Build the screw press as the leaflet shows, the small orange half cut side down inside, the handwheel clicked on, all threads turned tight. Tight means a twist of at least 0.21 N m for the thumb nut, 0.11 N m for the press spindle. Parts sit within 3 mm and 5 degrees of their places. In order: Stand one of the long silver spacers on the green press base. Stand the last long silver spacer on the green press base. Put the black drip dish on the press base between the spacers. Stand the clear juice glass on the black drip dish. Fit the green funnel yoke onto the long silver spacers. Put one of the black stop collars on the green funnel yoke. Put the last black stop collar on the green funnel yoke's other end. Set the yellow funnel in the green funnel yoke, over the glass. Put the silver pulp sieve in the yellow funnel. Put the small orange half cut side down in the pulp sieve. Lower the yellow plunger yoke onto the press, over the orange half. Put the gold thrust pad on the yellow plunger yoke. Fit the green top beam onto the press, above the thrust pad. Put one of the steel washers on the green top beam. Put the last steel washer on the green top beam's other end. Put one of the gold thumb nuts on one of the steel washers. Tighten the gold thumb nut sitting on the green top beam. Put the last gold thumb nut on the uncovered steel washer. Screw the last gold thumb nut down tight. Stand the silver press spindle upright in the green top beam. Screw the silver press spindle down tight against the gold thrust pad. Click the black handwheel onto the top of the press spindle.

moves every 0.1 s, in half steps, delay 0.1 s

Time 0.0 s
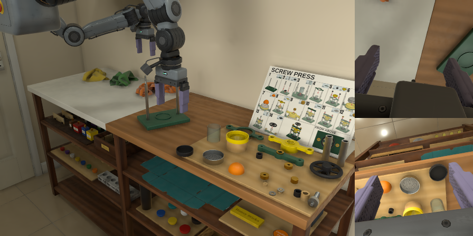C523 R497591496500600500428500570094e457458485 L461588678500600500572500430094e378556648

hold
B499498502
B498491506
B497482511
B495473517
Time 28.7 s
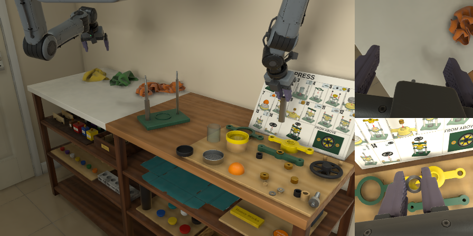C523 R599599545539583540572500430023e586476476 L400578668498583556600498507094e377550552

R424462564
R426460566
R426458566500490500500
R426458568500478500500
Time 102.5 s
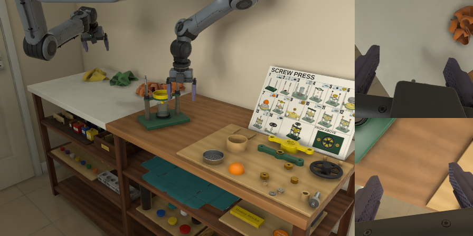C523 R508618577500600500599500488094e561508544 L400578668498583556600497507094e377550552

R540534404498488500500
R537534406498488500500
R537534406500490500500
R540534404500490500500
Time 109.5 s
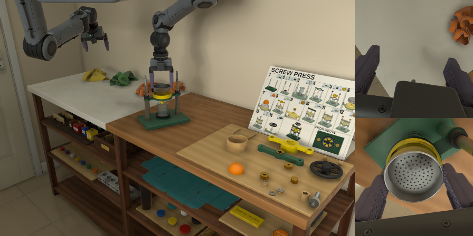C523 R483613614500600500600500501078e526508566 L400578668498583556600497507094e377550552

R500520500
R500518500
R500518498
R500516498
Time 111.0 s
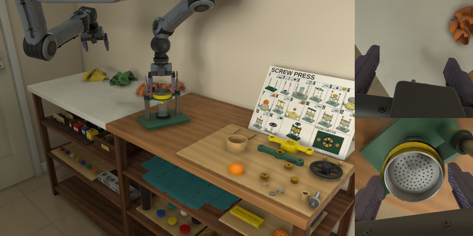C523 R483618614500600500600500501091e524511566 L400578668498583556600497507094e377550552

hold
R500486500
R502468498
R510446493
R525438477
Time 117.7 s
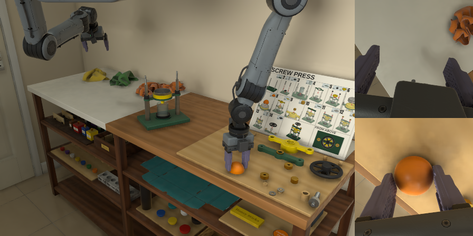C523 R552648498500600500596500527053e580507494 L400578668498583556600497507094e377550552

R478468537
R463464560
R454460575
R447458585
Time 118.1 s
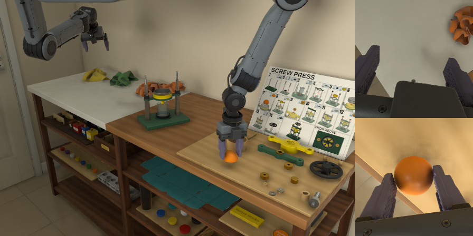C523 R545640510500600500596500527053e581504497 L400578668498583556600497507094e377550552

R445458587
R445458589e493504552
R445460589
R445460589
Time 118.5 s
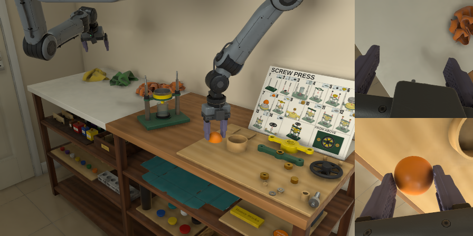C523 R533631530500600500596500527053e580504507 L400578668498583556600498507094e377550552

R445462587
R445460589
R447460591
R447460591
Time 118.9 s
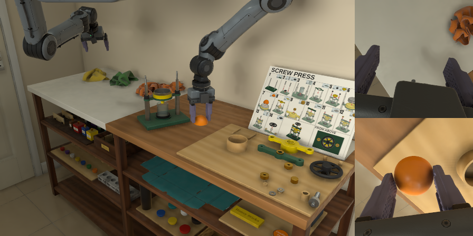C523 R521622549500600500596500527053e575507521 L400578668498583556600498507094e377550552

R445460589
R445458587
R449458589
R451462591e452494577
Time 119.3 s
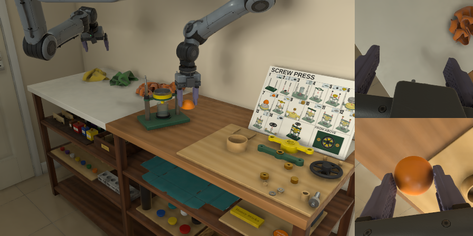C523 R509613569500600500596500527053e566508536 L400578668498583556600498507094e377550552

R451468593e446492577
R448476595
R444482597
R444488597
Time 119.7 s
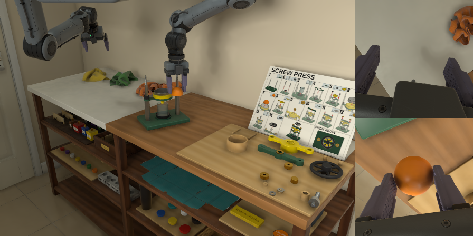C523 R497608590500600500596500527053e553507552 L400578668498583556600498507094e377550552

R444494595
R447502591
R451512581
R467520558
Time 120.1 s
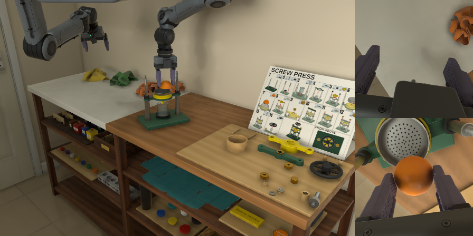C523 R486608610500600499596501527053e534507564 L400578668498583556600498507094e377550552

R482524533
R495518512
hold
hold
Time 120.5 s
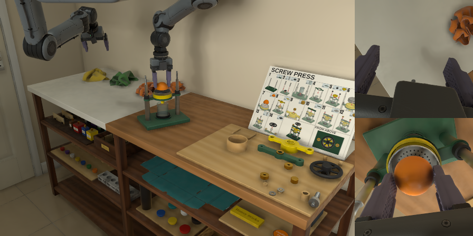C523 R483612614500600500596500527053e527508566 L400578668498583556600498507094e377550552

hold
R500510500
R500520502
R498524500
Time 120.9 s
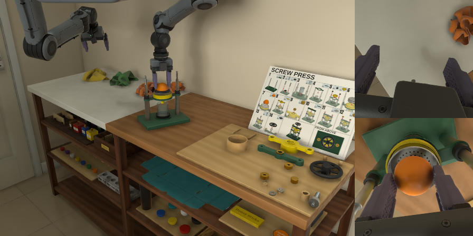C523 R483614614500600500596500527053e526509566 L400578668498583556600497507094e377550552

R500520500
hold
R500502500
R500500500
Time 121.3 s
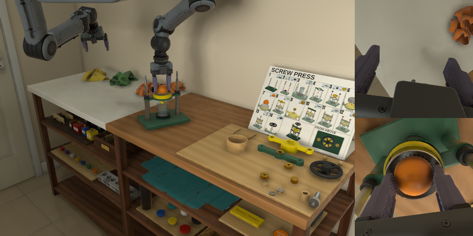C523 R483617614500600500596500527053e525511565 L400578668498583556600498507094e377550552

hold
R500500500500500500508
hold
R500498500
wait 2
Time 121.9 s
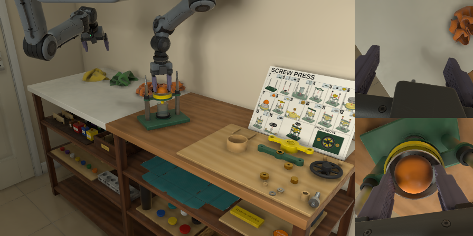C523 R483616614500600500596500527061e525511565 L400578668498583556600497507094e377550552

hold
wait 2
R500484500
R502468498500502500500
R513452485500508500500
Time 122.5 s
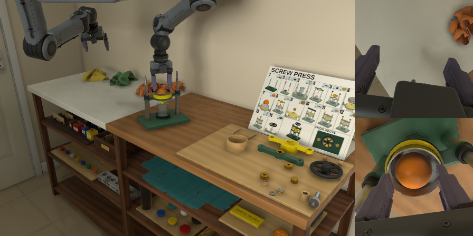C523 R483613614500600500596500527061e527509566 L400578668498583556600497507094e377550552

R526444463500516500500
R547458441500522500500
R562480423500526500497
R573500414498528500500
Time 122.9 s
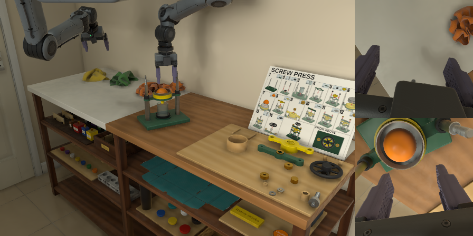C523 R493604602500600501599500511061e545507558 L400578668498583556600497507094e377550552

R579510418498530500500
R582516425500530500500
R586518429500532500497
R590520435498532500500
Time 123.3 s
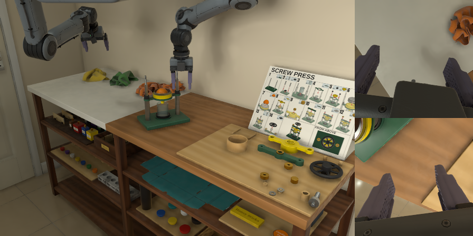C523 R511607585500600500599500488055e563507542 L400578668498583556600497507094e377550552

R594522441500532500497
R595524447500534500500
R597524449500534500500e546478431
R599526454500534500500
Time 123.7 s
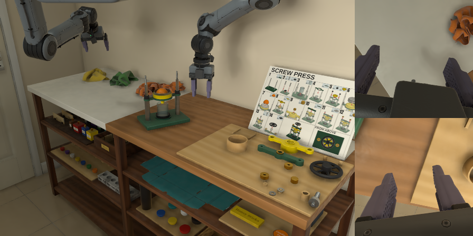C523 R532612573500600500593500463052e574504525 L400578668498583556600497507094e377550552

R601526454500534500500
R599528454500532500500
R599528458500532500497
R599528458500532500500
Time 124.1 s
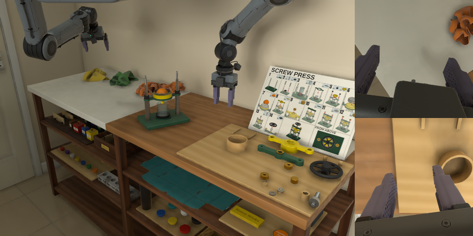C523 R554618563500600500581500441052e580501512 L400578668498583556600497507094e377550552

R601530458500532500500
R599530456500530500500
R597532455502528500500
R597534453500528500500
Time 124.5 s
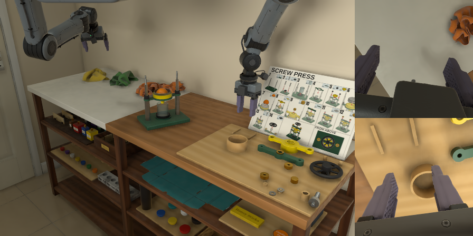C523 R576625554500600500565500424049e582500504 L400578668498583556600497507094e377550552

R597534451500526500500
R595534453500520498500
R593534451500514498500
R587534453
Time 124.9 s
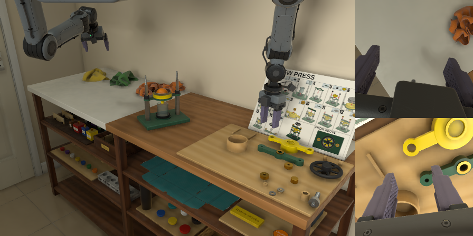C523 R597633543500600500552500414049e582502502 L400578668498583556600497507094e377550552

R581534455
R560528467
R539522480
R519512491
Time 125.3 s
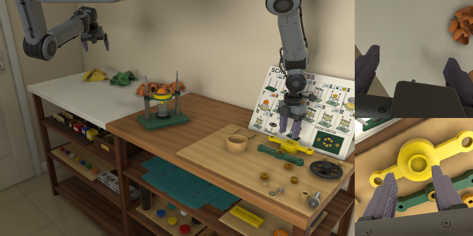C523 R611639535500600500551500414049e578508504 L400578668498583556600498507094e377550552

hold
hold
hold
R500512500
R502526500
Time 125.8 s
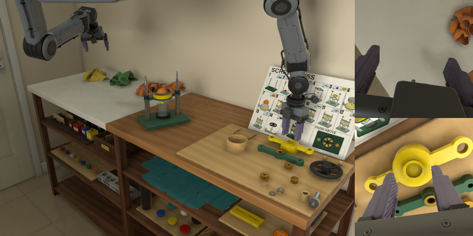C523 R611640535500600500551500414049e578510505 L400578668498583556600497507094e377550552

R498532500
R500526502
R500514500
hold
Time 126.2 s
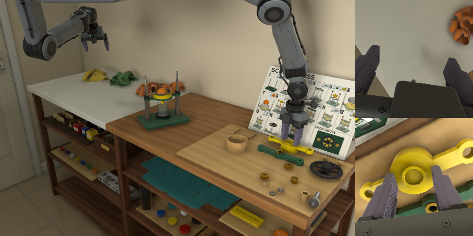C523 R611646535500600500551500414049e574516508 L400578668498583556600498507094e377550552

hold
R502500500500500500460
R500500500500500500460
R500500500500500500460
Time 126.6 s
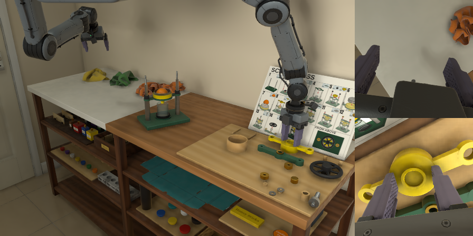C523 R612646535500600500551500414049e574516508 L400578668498583556600498507094e377550552

hold
R500500500500500500460
hold
hold
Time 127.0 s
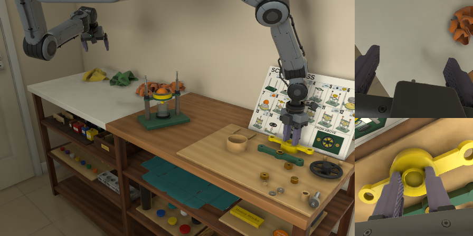C523 R612646535500600500551500414032e574516508 L400578668498583556600497507094e377550552

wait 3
R500490500
R496476502500502500500
R485466511500508500500
R465460524500514500500e527456482
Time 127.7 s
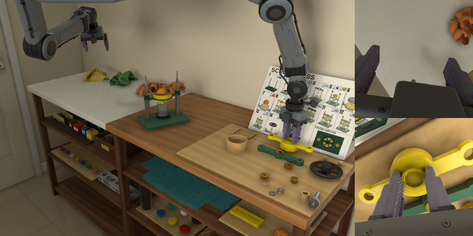C523 R610642536500600500549500413032e577511505 L400578668498583556600497507094e377550552

R440458539500522500500e525454483
R423454546500528502500
R415452551502532502500
R415454553500536500500
